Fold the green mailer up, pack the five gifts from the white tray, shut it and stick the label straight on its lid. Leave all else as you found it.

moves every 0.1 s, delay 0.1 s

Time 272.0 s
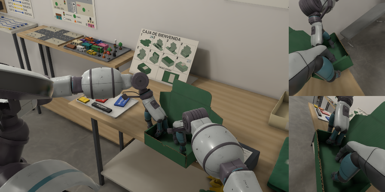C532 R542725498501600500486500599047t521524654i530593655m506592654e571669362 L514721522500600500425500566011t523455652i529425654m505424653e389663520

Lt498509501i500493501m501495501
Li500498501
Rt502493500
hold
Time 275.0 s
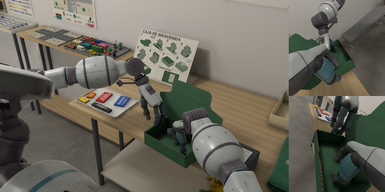C532 R542725498501600500486500599049t522523653i530591654m506592654e571669362 L510697524503600503427501568034t521468653i530412655m506414656e384653522

L501455496498491501500t500501500i500503499m500501499e493476502
L503463497496485500500t500504500i500498500m500498499e491482502
Ri499499500 L505467499495480499500t500502500i500499500m500499500e488482502
Rt502496502 L507472499495476499500t500503500i500497500m500497500
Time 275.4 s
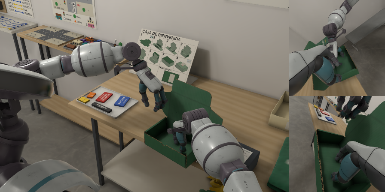C532 R542725498501600500486500599048t522523653i530592654m506592654e571669362 L511680522503600499415503552036t521470653i530414655m506414655e380644523

L508472499495473498500t500501500i500499500m500499500
L509474499494471498500t500503500i500497500m500497500
L509476499494470498500t501500500i500500499m500500499
Rt503495500 L509476499494470498500t500503500i500497500m500497500e488476499
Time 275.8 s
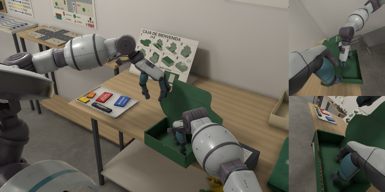C532 R542725498501600499486501599047t521524654i529592655m506592654e571669362 L514669521506600493402507518040t521472653i530412655m506412655e375636524

Ri500499501 L510476499494470498500t500501500i500501500m500501500
L510475499494470498500t500504500i500496500m500497500
L509478498494470498500t500501500i500501500m499500500
L511477499495471498500t500503500i500496500m500496500
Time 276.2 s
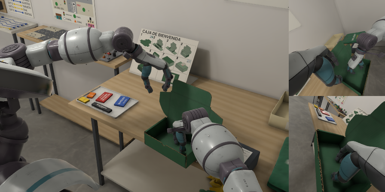C532 R542725498501600500486500599048t521523654i529591655m506592654e571668361 L517659520512599488404508474043t521474653i530410654m506411654e373627523

Ri501500500e500505497 L512480501495472499500e510477497
L516483503496475499500e517478497
Rt502497500 L520485505496477499500e521483497
Rt502497500i500501499 L527491509497482500500e528488497
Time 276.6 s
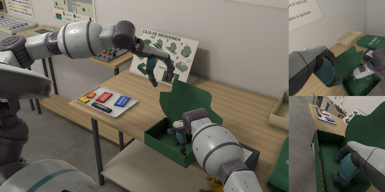C532 R542725498501600500486500599048t522523653i530591655m506592654e571669362 L522650520519597487421507439048t521476653i530407655m506407655e379619522

L534497513498487500500i500501500m500501500e536491496
L542505517499493500500e540496495
L546513520
Rt502497501 L538510517
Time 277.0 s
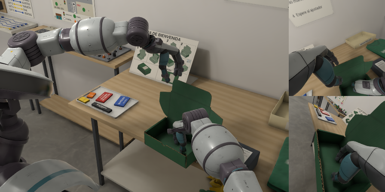C532 R542725498501600500486500599048t521524653i530592654m506592654e571668362 L537648525521597486432505427048t521476653i530408655m506408654e396617520

Ri500500501 L519507509501500500500
L505502504
hold
Ri500500501
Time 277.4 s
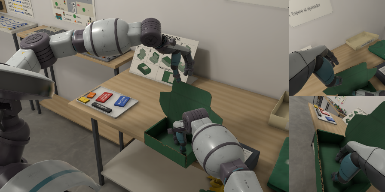C532 R542725498501600500486500599048t521524653i530592654m506592654e571668361 L544650528521597487432505427048t521476653i530408655m506408654e400618519

Rt502498501 L502513501t500496500i500504500m500504500
L501528500t500497500i500502500m500501500
L500535500t501490498i500506499m500503499e496514503
L500531501t500498500i500502500m500502500e498510502
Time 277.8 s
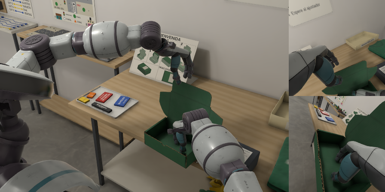C532 R542725498500600501486500599047t522524653i530592655m506592654e571669361 L544658527521597487432505427041t521472653i530411654m506410654e399622520

L501520501t500496500i500505500m500506500
L501512500t500496501i500506501m500508501
Ri501501500 L501506501t500491500i500509500m500510500
L501503502t500493500i500508500
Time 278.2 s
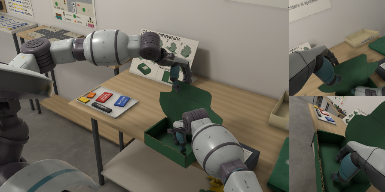C532 R542725498500600500486500599047t522524653i530591655m506592654e571668361 L544663527521597487432505427030t522467653i530417655m506417655e399624520

Lt500497500m500506500
Rt501498501 L501503502t500498500i500505500m500505500
L500503500503500497500t500497500i500505500m500505500
L498503498509500492500t500496500i500505500m500505500
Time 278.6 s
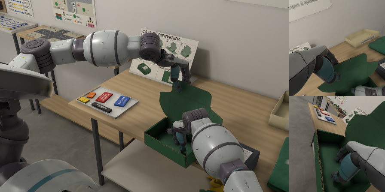C532 R542725498501600500486500599047t522524654i530592655m506592654e571668362 L543664527522597488432506427017t522462653i530425655m506425655e398624520

L496504496513500488500t500496500i500506500m500505500
L496504495514500487500t499496500i500506500m500505500
Ri500500499 L496505494514500487500t499496500i500506500m500505500
Rt500498500 L497505495515501487500t500496500i500500499m500505500e483517503
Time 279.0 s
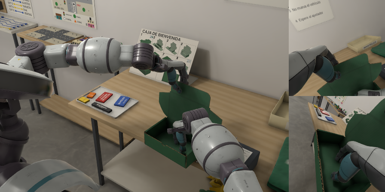C532 R542725498501600500486500599047t522524654i530592655m506592654e571668362 L542664526538592505435530430006t521457653i530431655m506431655e389630522

L497506495515501487500t500496500
L497505495514500487500t500497499i500505499m500501499
L497505495514500487500t501489496i499513496m500504497
Ri500499501 L497506495514500486500t502480492i499519493m500507496e488533500
